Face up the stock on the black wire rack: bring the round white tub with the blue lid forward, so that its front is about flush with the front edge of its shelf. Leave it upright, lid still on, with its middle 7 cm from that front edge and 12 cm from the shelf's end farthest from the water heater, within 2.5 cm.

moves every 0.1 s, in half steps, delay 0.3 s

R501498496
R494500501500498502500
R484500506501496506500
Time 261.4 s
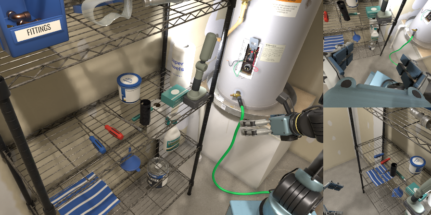C539 R590646411467566567592508538120

R464502522505494514500
R439500539509490521500
R428500551513486524500
R427498557517486525500
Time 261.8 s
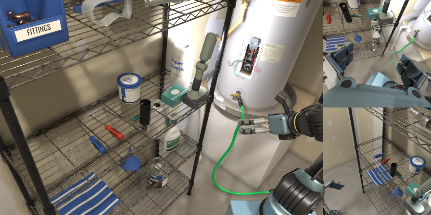C539 R587646413464565567591511540120

R428498559519488525500
R430498561522488522500
R431498564522486520500
R433498566524486518500
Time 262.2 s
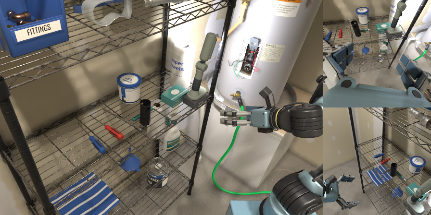C539 R571647425448551568585521549120

R432498568527488517500
R431500572528488513500
R432502576527486508500
R432504578527484508500
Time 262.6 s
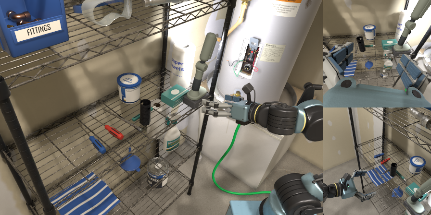C539 R556647440436532570577523560120

R431506580527482507500
R429510582526482504500
R429512580524480504500
R425518573522478503500
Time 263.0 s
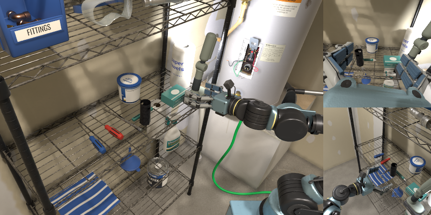C539 R540648457427514567568516572120

R430522578520476503500
R445522567515480499500
R456520537505486495500
R465518525498488489500
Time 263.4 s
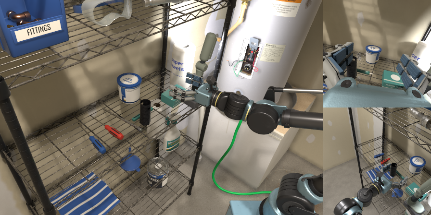C539 R524651475416501555555504584120

R471516528497488487500
R471518528495488485500
R467522527489488477500
R467524527485492470500
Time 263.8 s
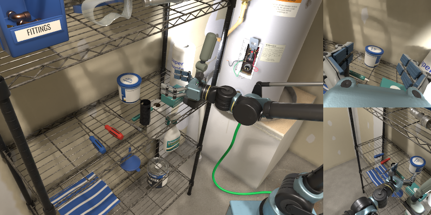C539 R515655484411503545545499590120

R469526526483496467500
R470528524485500470500
R460536528489502479500
R459538525495502488500
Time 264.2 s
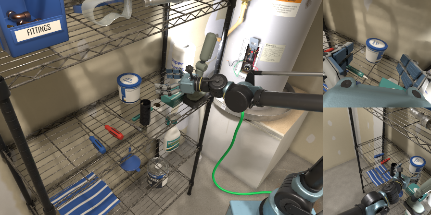C539 R508661491410523536537499593120

R465532516
R480518507
R491506502
hold
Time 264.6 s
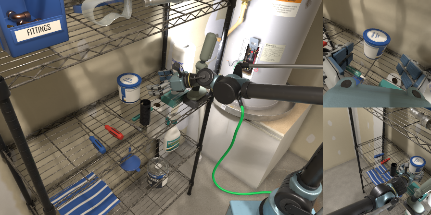C539 R500668496414537535537500593120

R499498498
hold
hold
hold
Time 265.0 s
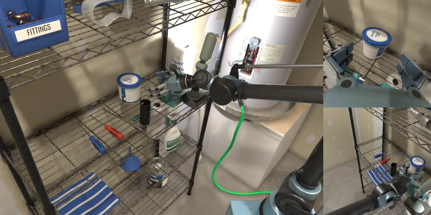C539 R498670497414537535538500593120

R499496496
R499494494
hold
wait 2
R491506502
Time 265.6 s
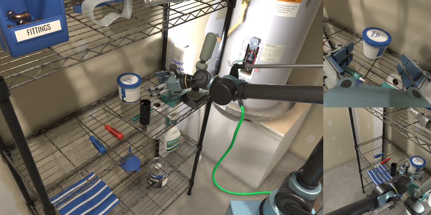C539 R498670497414537535538500593120

R482514506
R467524511
R454534514499502498500
R439540514
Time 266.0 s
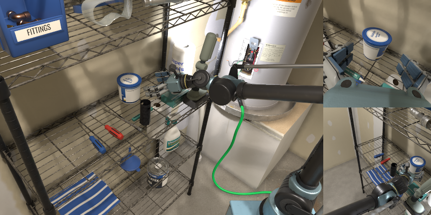C539 R497671498414537535538500593120

R435538513500502498500
R437532516
R440528519500502500500
R451520517
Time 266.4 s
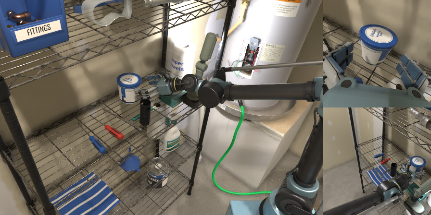C539 R486679501414538536538500592120

R464514514
R475510510
R480506507
R489502502
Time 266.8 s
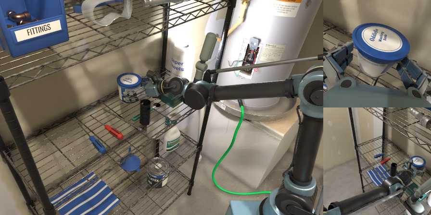C539 R474684505415538537539500592120

hold
R501498496500502500500
R499498498500502500460
R499498498500500500460
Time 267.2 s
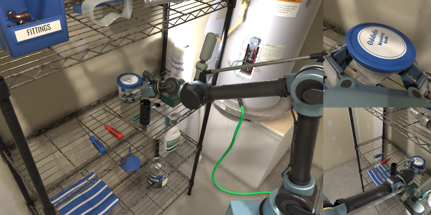C539 R470686507415538536539500592120

R499498498500500500460
R501498496500500500460
R500498498500500500490
R500498498500500498490
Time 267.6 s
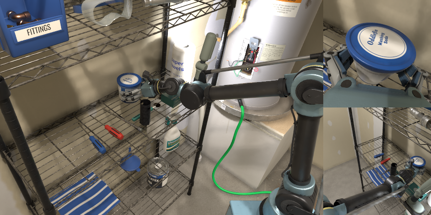C539 R470686507415538537540500592104

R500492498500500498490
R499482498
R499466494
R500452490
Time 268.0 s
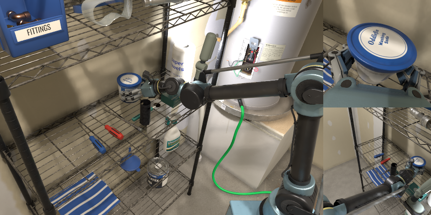C539 R470686507415538537540500592104

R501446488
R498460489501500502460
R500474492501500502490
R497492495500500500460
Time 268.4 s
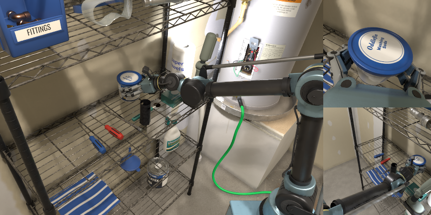C539 R470679506415539537540500592106

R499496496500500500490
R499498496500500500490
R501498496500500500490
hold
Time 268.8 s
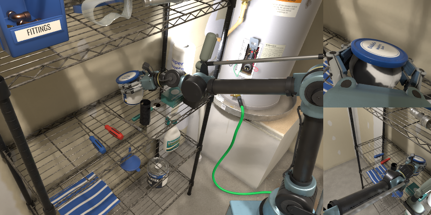C539 R470675505415538537540500592107

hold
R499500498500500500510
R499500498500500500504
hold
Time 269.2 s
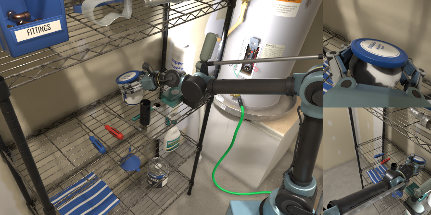C539 R470675505415538537540500592106

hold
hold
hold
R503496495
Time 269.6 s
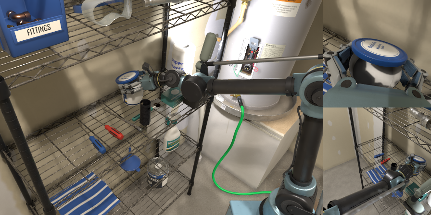C539 R470675505415538537540500592111

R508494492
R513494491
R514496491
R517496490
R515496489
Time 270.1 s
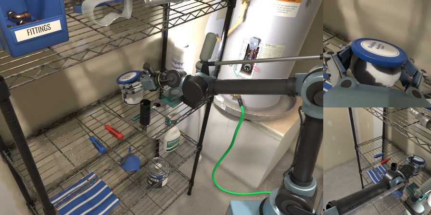C539 R471674504415538537540500592111

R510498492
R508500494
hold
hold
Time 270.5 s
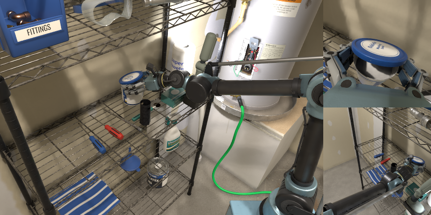C539 R475674503415538537540500592111

hold
hold
R501502496
R503506495
R503510495
